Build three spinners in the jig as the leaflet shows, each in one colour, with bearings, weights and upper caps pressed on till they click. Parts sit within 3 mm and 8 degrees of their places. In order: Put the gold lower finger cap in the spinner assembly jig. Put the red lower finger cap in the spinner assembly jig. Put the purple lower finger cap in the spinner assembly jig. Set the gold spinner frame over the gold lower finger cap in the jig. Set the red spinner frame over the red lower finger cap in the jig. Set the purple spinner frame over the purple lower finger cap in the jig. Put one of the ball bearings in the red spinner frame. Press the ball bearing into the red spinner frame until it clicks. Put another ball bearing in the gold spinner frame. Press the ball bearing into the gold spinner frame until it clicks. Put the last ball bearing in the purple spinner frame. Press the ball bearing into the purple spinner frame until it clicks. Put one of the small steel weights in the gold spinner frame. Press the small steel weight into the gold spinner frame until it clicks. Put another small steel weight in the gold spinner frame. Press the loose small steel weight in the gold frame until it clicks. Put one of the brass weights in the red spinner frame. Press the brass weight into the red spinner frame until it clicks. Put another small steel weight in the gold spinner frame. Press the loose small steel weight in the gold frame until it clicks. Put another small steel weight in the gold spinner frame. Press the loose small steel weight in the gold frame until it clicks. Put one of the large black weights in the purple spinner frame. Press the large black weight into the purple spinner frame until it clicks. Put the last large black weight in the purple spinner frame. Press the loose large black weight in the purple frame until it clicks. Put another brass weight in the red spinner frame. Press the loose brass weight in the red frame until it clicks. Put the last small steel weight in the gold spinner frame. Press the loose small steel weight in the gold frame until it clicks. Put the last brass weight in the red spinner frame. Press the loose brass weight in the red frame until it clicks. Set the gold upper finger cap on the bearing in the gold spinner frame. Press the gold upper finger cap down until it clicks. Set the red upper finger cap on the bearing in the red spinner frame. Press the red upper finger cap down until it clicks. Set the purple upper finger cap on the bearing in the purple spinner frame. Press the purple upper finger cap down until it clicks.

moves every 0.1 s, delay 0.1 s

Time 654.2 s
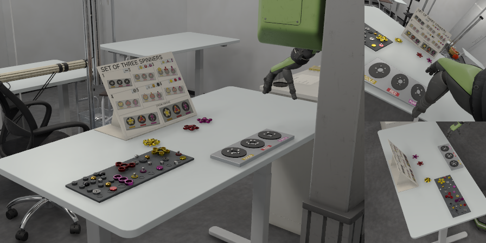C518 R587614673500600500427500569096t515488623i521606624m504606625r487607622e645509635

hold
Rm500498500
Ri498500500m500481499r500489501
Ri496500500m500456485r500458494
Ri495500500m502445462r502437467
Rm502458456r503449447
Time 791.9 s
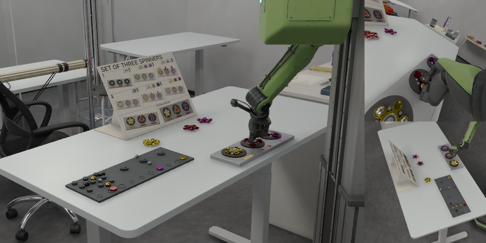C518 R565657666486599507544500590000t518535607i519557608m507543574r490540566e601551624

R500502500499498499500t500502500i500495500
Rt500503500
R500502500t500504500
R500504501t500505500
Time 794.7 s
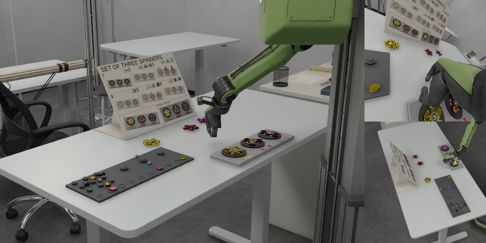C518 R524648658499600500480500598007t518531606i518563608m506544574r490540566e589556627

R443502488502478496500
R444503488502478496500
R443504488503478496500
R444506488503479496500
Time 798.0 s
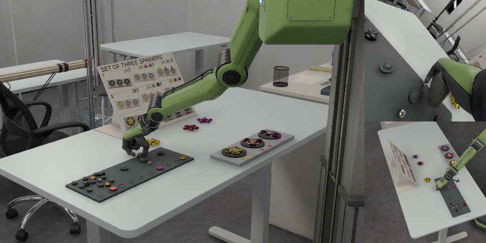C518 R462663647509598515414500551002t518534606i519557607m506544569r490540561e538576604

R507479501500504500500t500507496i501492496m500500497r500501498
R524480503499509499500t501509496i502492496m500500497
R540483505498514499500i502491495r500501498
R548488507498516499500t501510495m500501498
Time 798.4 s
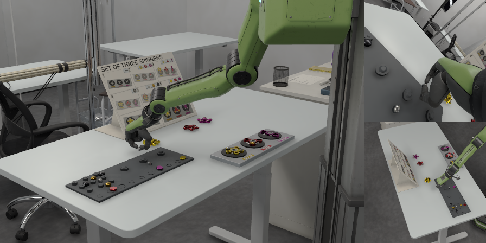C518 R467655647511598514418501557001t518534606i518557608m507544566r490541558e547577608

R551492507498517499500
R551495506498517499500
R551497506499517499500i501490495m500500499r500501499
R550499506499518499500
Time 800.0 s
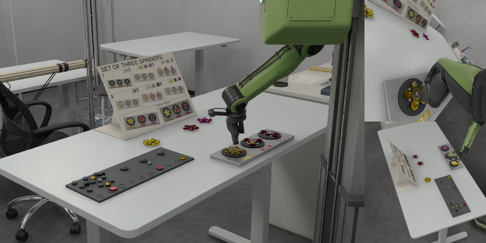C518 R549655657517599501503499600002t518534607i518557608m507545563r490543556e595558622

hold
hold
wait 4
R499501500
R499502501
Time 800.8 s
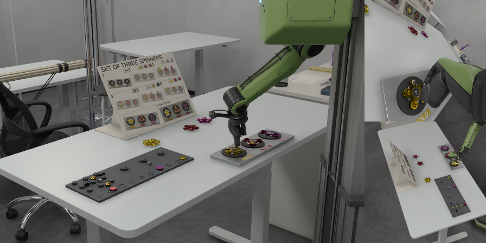C518 R550656657517599500505499600002t518534607i518557608m507545563r490543556e595559621

R499502500500501500500
R500502500
R500502500
R500502500
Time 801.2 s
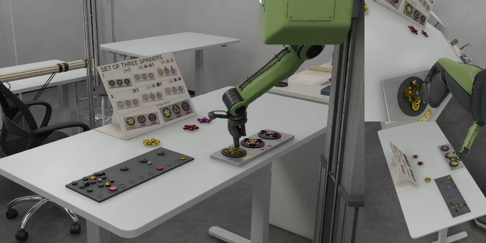C518 R549658657517599500506499600002t518534607i518557608m507545563r490543556e594560621

R500502500
R501502500500500500500
R500502499
R500503499t501508496i502493496
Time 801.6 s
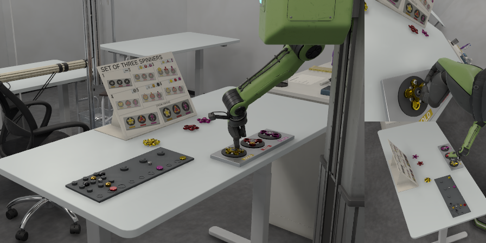C518 R549658657517599500506499600002t518534607i518557608m507545563r490543556e594560620

R500502500500500500500t500503499i500497499
R500501500t500499500i500501500
Rt500498500i499502500
Rt500496500i499504500
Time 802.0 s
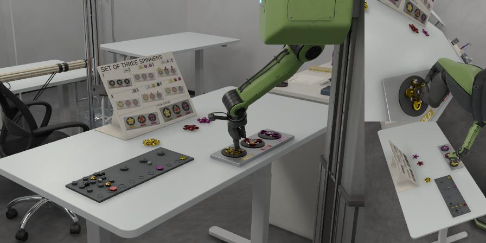C518 R549659657517599499506500600002t517533607i518557608m507545563r490543556e593561620

Rt500498500
Ri499504500m500500502r500499501
Rt500501500i500502500m500499502r500499502
hold
hold
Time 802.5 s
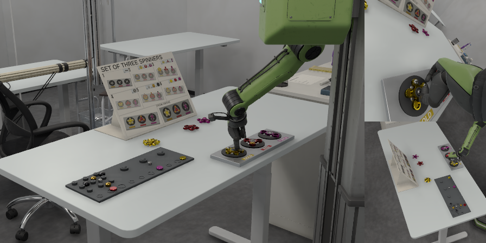C518 R549659657517599499506500600007t517531607i518562608m507544565r490542557e593561620

R500496500
R500493499t500505500i500495500m500500509r500498508
R500494499501500501500
R501496499500500502500i501494500
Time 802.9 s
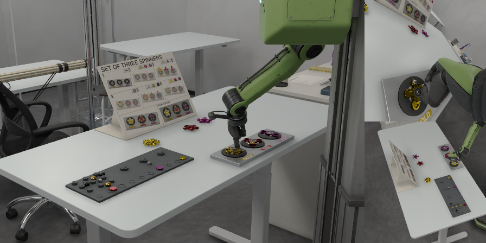C518 R549657657517599500506499600003t517534607i518559608m507543569r490541562e594560621

R501499500500500502500t500502500i501494500
R500502500500500502500i501494499
R500503500t500501499
R500503500500501500500t500503499
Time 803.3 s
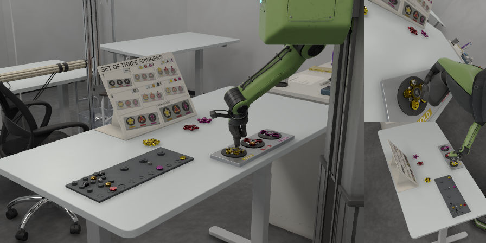C518 R549657657514599500506500600000t517537607i519552608m507544574r490540566e595559621

R500505500t500504500i500499500
R501507501499500500500t500504500
R502507502t500504501
R503509503499500499500
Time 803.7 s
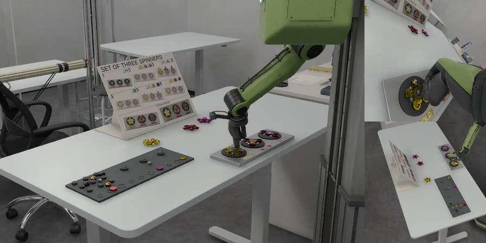C518 R549659657514599499506500600000t517540605i519552607m507544574r490540566e594560621

hold
hold
R502505502
R502502501500500500500t501496502i499505502
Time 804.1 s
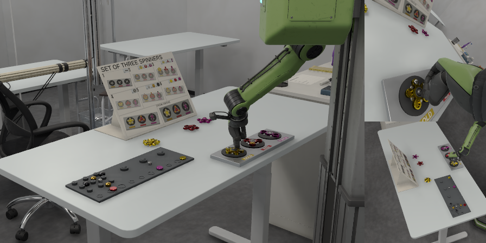C518 R549659657514599499506500600000t517541605i519552606m507544574r490540566e594560620

R501499500t501495502i499506502
R500496500i499507501
R500491499501499500500t500495501i499505501
R498486499501498500500t500495500i499504500
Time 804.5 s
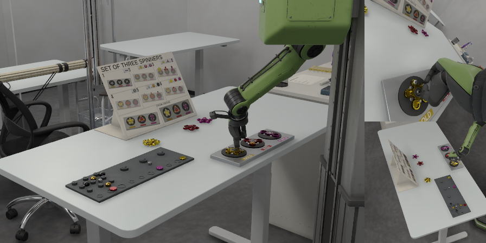C518 R549658657514599499506500600000t518537607i518558608m507544574r490540566e595559621

R489482495500492500500t500494500i500505500
R477481491499486499500t500496500i500504500
R463485487497479498500i500502500
R451491483496475497500
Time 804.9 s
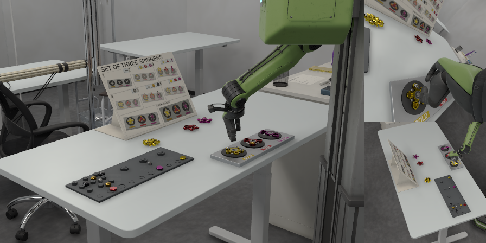C518 R543650654515599501490500600007t518531607i518563608m507544574r490540566e596555625

R446495480496473497500
R445498479497472498500
R446500480498471499500
R446502480499471500500
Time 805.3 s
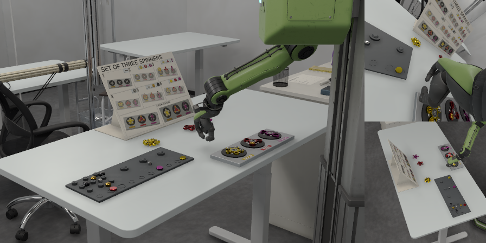C518 R519648646518598503451506587007t518531607i518563608m507544574r490540566e589561623

R447503479500472501500
R447505479502472501500
R447508480503473502500
R449511480504475502500
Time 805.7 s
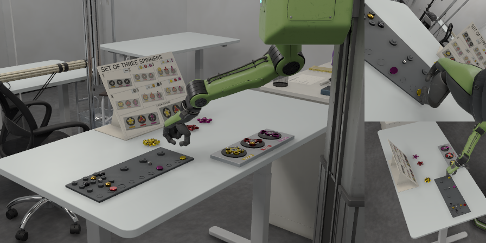C518 R495650638514598511419505559007t518531607i518563608m507544574r490540566e578571615

R457514483504479502500
R467517487504483502500
R480516492503489501500
R491512497501495500500
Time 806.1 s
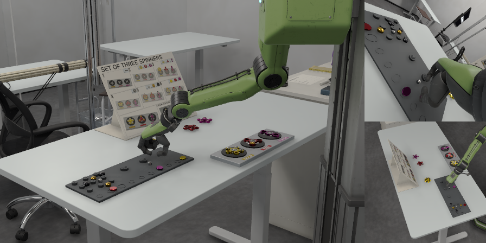C518 R478657631507598520406500533007t518531607i518563608m507544574r490540566e565579605

R498506499
hold
R501500500
hold
hold
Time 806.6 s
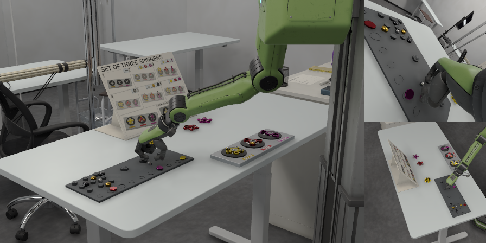C518 R476659631507598521405500531007t518531607i518563608m507544574r490540566e562580603

R500500500
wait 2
R497501501
R495502501
R495503501
R497504501
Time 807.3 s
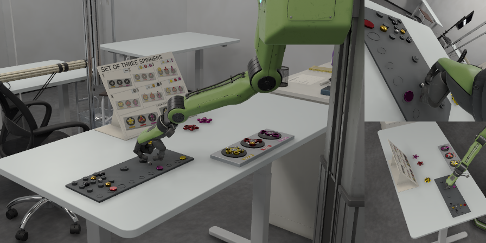C518 R475660631507598521405500531007t518531607i518563608m507544574r490540566e561580603

R498506501
R499508500500499500500t500504500i500495500
R500506500t500505500
R500503500i501495500
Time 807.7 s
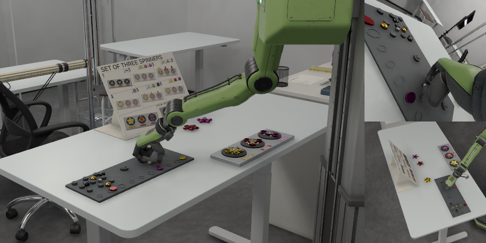C518 R474663632507598521405500531004t518533607i518561608m507544574r490540566e558581602

R500501500i501495500
Rt500497499i500499499
Rt500500498i500497498m500500499r500500499
Rt500502498m500500497r500500497
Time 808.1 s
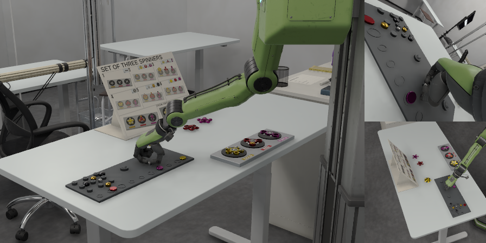C518 R474663632507598521405500530002t518534606i518558608m507544574r490540566e558581602

Ri501496499
Rm500500497r500500497
R500499501t501504498i501495498m500500497r500500497
R500494500t501505498i501494497m500500497
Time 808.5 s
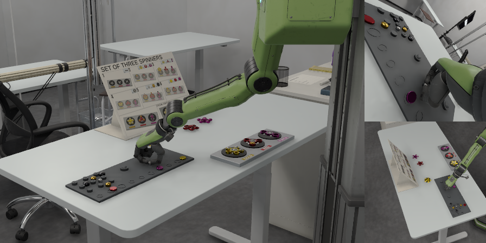C518 R474663632507598521405500530002t517534606i519557608m507544570r490540562e558581602

R502487500500502500500t501507497i501493496m500500497r500500497
R511480503498507499500m500500497r500501498
R524476506497514498500t500508496i501492496m500500497r500501498
R539480509495521497500t501509496
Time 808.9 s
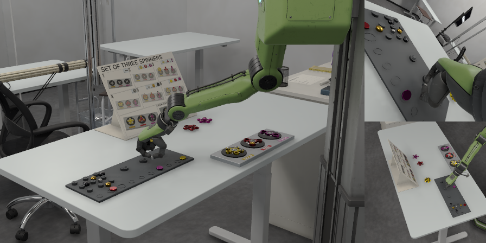C518 R478657632509598519407502538002t518534607i519557608m507544566r490541559e562580604

R551487510494527497500t501510495i502491495m500501498r500501498
R555492511495530496500
R553495511497530496500
R550498510499530497500i501490494m500500499r500501499
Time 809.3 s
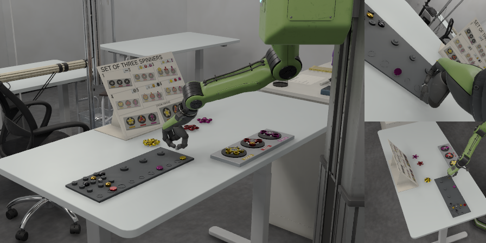C518 R500651636519598505430510571002t517534607i519557608m507545564r490542557e576574612

R549499510500531498500
R549500510502531498500
R550501510504531498500
R550503510505530498500
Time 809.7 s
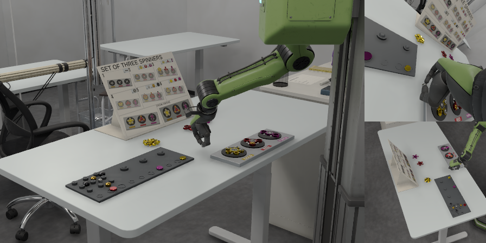C518 R522651640522597497469510595002t517534607i518557608m507545563r490543556e585568617

R550505510506529499500
R545507509507527499500
R538509507506522500500
R525510504504515500500
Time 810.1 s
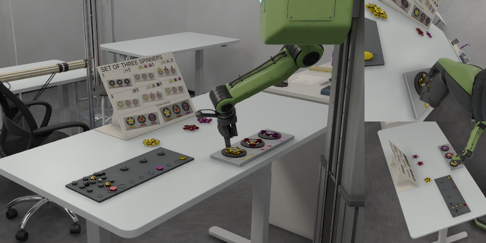C518 R543653644522598496511501599002t517534607i518557608m507545563r490543556e591565617

R513508502502509500500
R505505501
R501502500500501499500
hold
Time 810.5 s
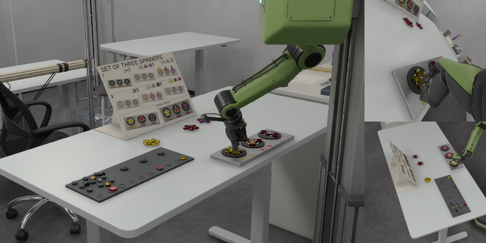C518 R548656645521598496522499597002t517534607i518557608m507545563r490543556e593565615

R500499500500500500500
R500499500
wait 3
R500501500
R500503501
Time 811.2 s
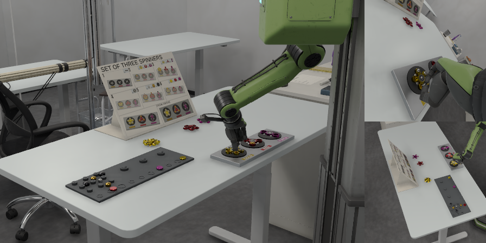C518 R548656645521598496523499597002t517534607i518557608m507545563r490543556e592566615

R500503500
R500502500500501500500
R500502500
R500502500
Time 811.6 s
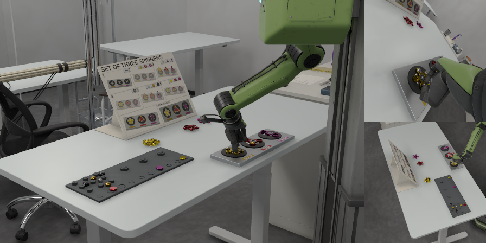C518 R548657645521598496523499597002t517534607i518557608m507545563r490543556e592566615

R500502500
hold
R499502499500500500500
R499503499t501508496i502493496
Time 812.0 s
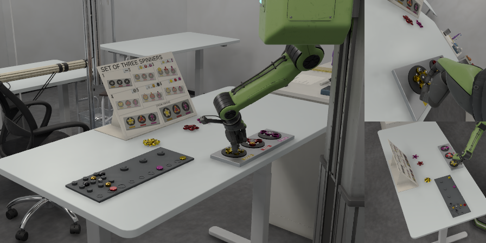C518 R548658645521598496524499597002t517534607i518557608m507545563r490543556e591567614

Rt500503499i500497499
R500501500500500500500t500499500i500501500
Rt500498500i499502500
Rt500496500i499504500
